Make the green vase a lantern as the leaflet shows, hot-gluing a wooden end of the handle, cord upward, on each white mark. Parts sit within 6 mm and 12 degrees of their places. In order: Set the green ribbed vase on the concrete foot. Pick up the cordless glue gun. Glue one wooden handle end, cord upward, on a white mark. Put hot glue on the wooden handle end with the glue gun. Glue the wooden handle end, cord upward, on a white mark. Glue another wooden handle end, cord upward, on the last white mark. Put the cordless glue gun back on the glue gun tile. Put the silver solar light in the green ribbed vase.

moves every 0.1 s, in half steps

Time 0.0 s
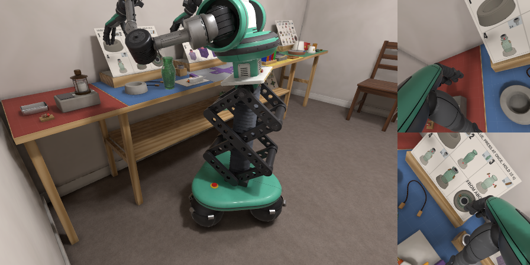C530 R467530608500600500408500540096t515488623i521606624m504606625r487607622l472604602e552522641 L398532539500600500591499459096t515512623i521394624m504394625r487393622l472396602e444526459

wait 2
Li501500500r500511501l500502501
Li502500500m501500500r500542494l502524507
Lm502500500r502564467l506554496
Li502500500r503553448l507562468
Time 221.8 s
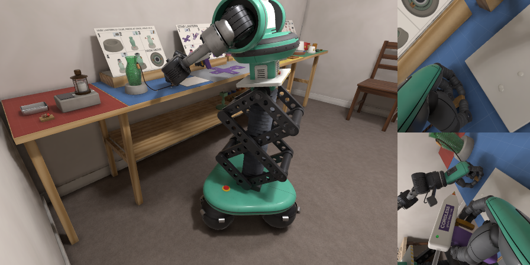C530 R503565609530505405414544475049t514515625i524579626m507579626r490541562l479539556e581555617 L457601582500600500560500420002t517465605i518442609m506455563r490457556l478458551e472552477

hold
L499496499
L494494492
L498494484500508500500
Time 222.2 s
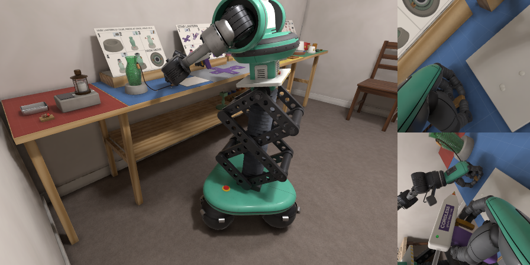C530 R503565609530505405414544475049t514515625i524579626m507579626r490541562l479539556e581555617 L456600582500600500560500420002t517465605i518442608m506455563r490457556l478458551e471551476

L506496479500520500500
L515498473500528500500
L519500468500532500500
L520500467500534500500e487486458
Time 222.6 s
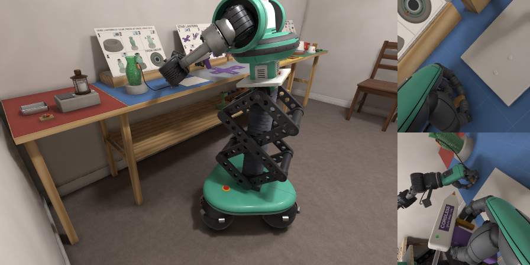C530 R503565609530504405414544475049t514515625i524579626m507579626r490541562l479539556e581555617 L459600577500600500545500411002t517465605i518442608m506455563r490457556l478458551e470551469

L520500467500536500500
L516498466500536500500
L514500464500534500500
L513500466500534500500
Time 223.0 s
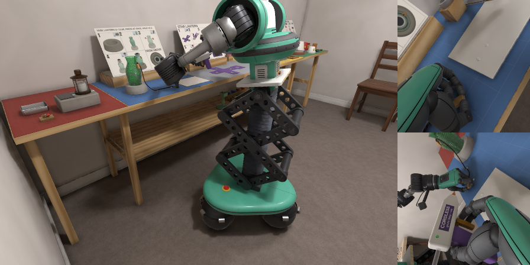C530 R503565609530504405414544475049t514515625i524579626m507579626r490541562l479539556e581555617 L462600570499600500522501402002t517465605i518442608m506455563r490457556l478458551e467547461

L512500467499532499500
L508502477499524499500
L504504487501512499500
hold
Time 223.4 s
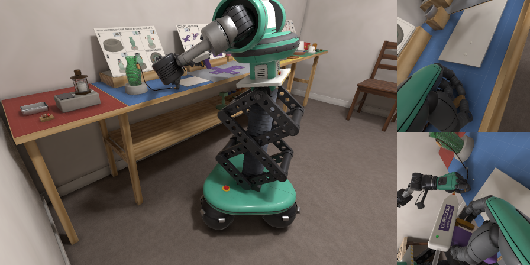C530 R503565609530504405414544475049t514515625i524579626m507579626r490541562l479539556e581555617 L464601565499600500505501400002t517465605i518442608m506455563r490457556l478458551e467546456

hold
L500500500499500499500
L500500500
Lt503483493i505521481
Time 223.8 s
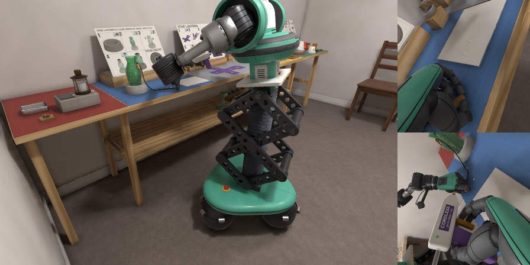C530 R503565609530505405414544475049t514515625i524579626m507579626r490541562l479539556e581555617 L464601565500600500504500400002t517465605i518442608m506455563r490457556l478458551e467546456

Lt502485494i504519485
Lt501494498i502509495
Lt500500499i500500501
Lt500501499i500499500
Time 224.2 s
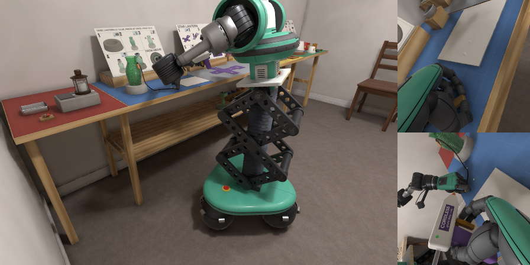C530 R503565609530505405414544475049t514515625i524579626m507579626r490541562l479539556e581555617 L464601565500600500504500400003t517466606i519442609m506455563r490457556l478458551e467546456

Lt500502500i499498500
Lt499502500i499498499
Lt499504500i499496499m500500501
Lt499508500i498491499m500501505r500501502l500500503
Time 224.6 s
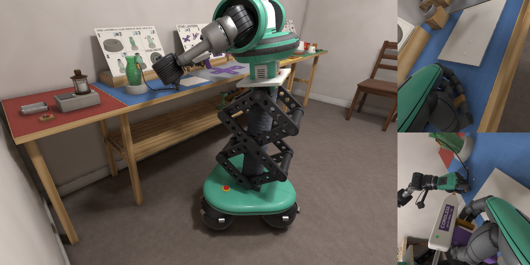C530 R503565609530505405414544475049t514515625i524579626m507579626r490541562l479539556e581555617 L464601565500600500504500400008t517469606i518439608m506455563r490457556l478458551e467546456

Lt500506500i499493499m500500506r500502506l501502505
Lt501502501i500496500m500500506r500502505l501503505
Lm500500505r500503504l501502505
Lm500501504r500502503l500500503
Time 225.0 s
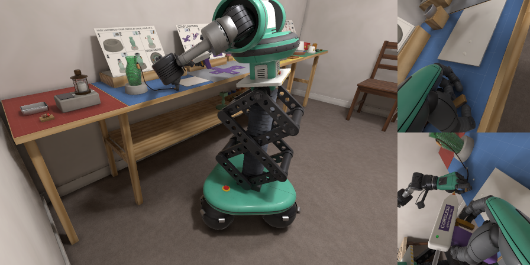C530 R503565609530505405414544475049t514515625i524579626m507579626r490541562l479539556e581555617 L464601565500600500504500400016t517474606i517432608m506455570r490460561l479461556e467546456

Li500501500m500501504r500501503l500500502
L493496499l500500502
L484496499
L476496499r500499501
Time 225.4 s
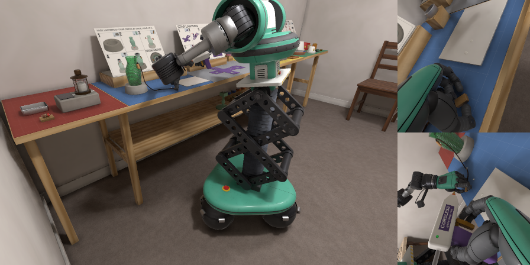C530 R503565609530505405414544475049t514515625i524579626m507579626r490541562l479539556e581555617 L462600564500600500504500400014t518473607i517433608m506456574r490461564l479461559e466545456

L474498498r500499501
L474498498r500499501
L476500497r500500501
L484500499
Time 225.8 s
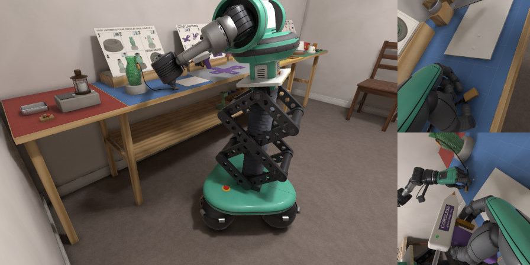C530 R503565609530505405414544475049t514515625i524579626m507579626r490541562l479539556e581555617 L457600564500600500504500400014t518473607i517433608m506456574r490460565l479460560e466544456

hold
L500500500
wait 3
L500500500t500496500i500505500
L500502500t500495500
